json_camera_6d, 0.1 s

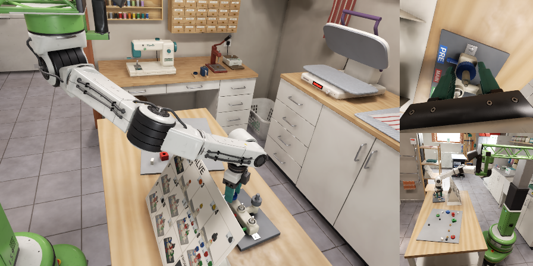R 117 220 988, -6 84 53, 56 -41 72, 47. Base. Camera 769, 7 -84 -53
{"arm": {"position": [0.117, 0.220, 0.988], "rotation": [-0.828, -0.342, 0.444, 0.557, -0.412, 0.721], "gripper": 0.047}, "base": [0.000, 0.000, 0.000]}

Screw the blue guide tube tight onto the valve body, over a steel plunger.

{"arm": {"position": [0.118, 0.219, 0.988], "rotation": [-0.886, -0.295, 0.358, 0.459, -0.442, 0.771], "gripper": 0.007}, "base": [0.000, 0.000, 0.000]}
